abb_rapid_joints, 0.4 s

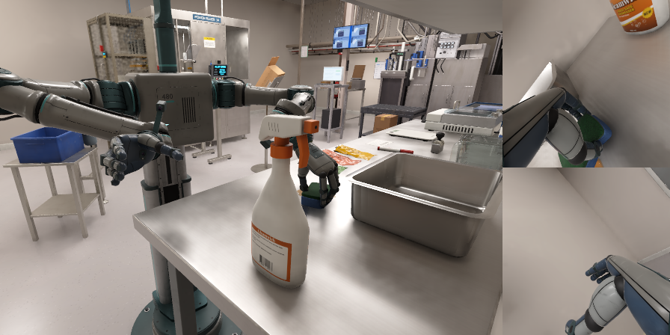R joints 113 60 53 131 -42 116 -28, 586 -229 191, 98 18 -6, 19 -97 16, 84, tips 15 -2 122, 21 96 121, 4 97 123, -12 98 119, -28 97 101. L joints 87 48 90 102 25 89 -145, 611 161 23, 0 13 -99, -100 -6 -1, 42, tips 16 -14 122, 21 -72 124, 3 -71 123, -13 -65 120, -27 -64 107. Torso joints 787. Camera 1050 -343 329, -78 54 -33, 57 82 0
T_ROB_R: MoveAbsJ [113.0,59.6,52.8,130.7,-42.2,115.7,-27.7], vmax, fine, tool0;
T_ROB_R: g_MoveTo 83.7;
T_ROB_R: Set_thumb [14.8,-2.2,121.9];
T_ROB_R: Set_index [21.3,96.2,121.2];
T_ROB_R: Set_middle [4.0,96.9,122.9];
T_ROB_R: Set_ring [-12.4,97.7,119.5];
T_ROB_R: Set_little [-28.2,96.7,101.1];
T_ROB_L: MoveAbsJ [86.8,47.7,89.7,102.2,24.8,89.1,-144.9], vmax, fine, tool0;
T_ROB_L: g_MoveTo 42.2;
T_ROB_L: Set_thumb [15.7,-14.2,122.4];
T_ROB_L: Set_index [21.0,-72.1,123.6];
T_ROB_L: Set_middle [3.4,-70.6,123.2];
T_ROB_L: Set_ring [-12.9,-65.2,120.2];
T_ROB_L: Set_little [-27.2,-64.5,107.4];
Set_torso [787.2];

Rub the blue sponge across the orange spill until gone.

T_ROB_R: MoveAbsJ [112.7,59.4,52.6,130.5,-42.6,115.9,-27.5], vmax, fine, tool0;
T_ROB_R: g_MoveTo 83.9;
T_ROB_R: Set_thumb [14.8,-3.0,121.7];
T_ROB_R: Set_index [21.4,96.3,121.2];
T_ROB_R: Set_middle [4.1,97.6,122.6];
T_ROB_R: Set_ring [-12.3,98.2,119.2];
T_ROB_R: Set_little [-28.2,96.7,100.9];
T_ROB_L: MoveAbsJ [86.0,54.5,89.0,116.7,20.2,94.6,-140.5], vmax, fine, tool0;
T_ROB_L: g_MoveTo 27.2;
T_ROB_L: Set_thumb [15.4,-20.4,121.6];
T_ROB_L: Set_index [20.8,-67.5,122.9];
T_ROB_L: Set_middle [3.7,-68.1,121.7];
T_ROB_L: Set_ring [-12.7,-62.6,119.6];
T_ROB_L: Set_little [-27.3,-64.4,107.4];
Set_torso [790.2];
